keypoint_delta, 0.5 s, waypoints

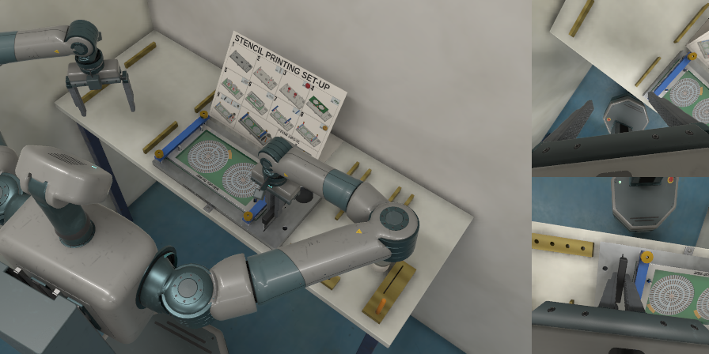R 27 1267 752, 0 100 0, -78 0 62, 15. L -454 1130 1011, 0 100 0, 99 0 13, 128. Base. Camera 1339, 0 83 56, 100 0 0

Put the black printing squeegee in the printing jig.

R501504499495501505504501497 L500500500 B500500500
